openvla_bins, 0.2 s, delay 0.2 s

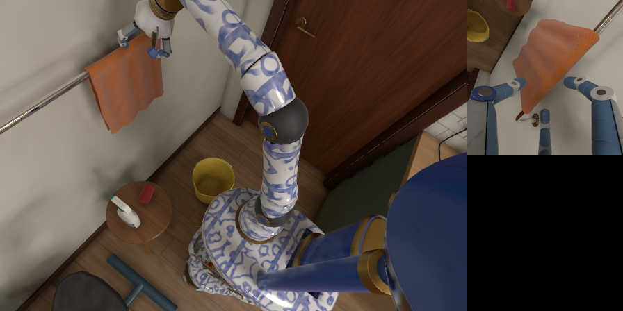R -241 -299 676, -58 13 80, -68 -62 -39, 70, tips 0 -43 146, 37 21 147, -37 21 147. Camera 1810, 20 -45 -87

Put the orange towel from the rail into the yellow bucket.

125 127 127 127 128 131 126 128 128 128 128 128 128 128 128 128
